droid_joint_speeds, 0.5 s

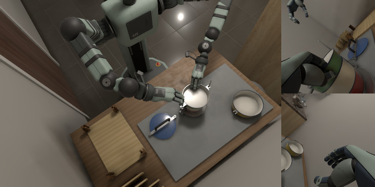R joints 149 17 8 90 -35 -21 -38, 586 -88 345, 23 33 -91, 53 75 41, 40, tips 13 13 104, 17 66 105, 3 66 105, -10 66 103. L joints 109 55 46 122 -7 15 -92, 505 91 131, 36 -34 -87, -56 66 -50, 0, tips 16 -39 103, 17 -49 105, 2 -53 106, -10 -42 102. Torso joints 662. Base. Camera 802 -250 1031, -41 8 -91, 48 87 -14

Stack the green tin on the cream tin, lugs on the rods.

[0.00, 0.00, 0.00, 0.00, 0.00, 0.00, 0.00, 0.50, 0.000, 0.000, 0.000, 0.000, 0.000, 0.000, 0.000, 0.000, 0.000, 0.000, 0.000, 0.000, 0.00, 0.00, 0.00, 0.00, 0.00, 0.00, 0.00, 0.82, -0.002, 0.059, 0.019, 0.002, -0.046, 0.012, 0.001, -0.013, -0.001, -0.001, -0.024, 0.003, 0.000, 0.000, 0.000, 0.000]
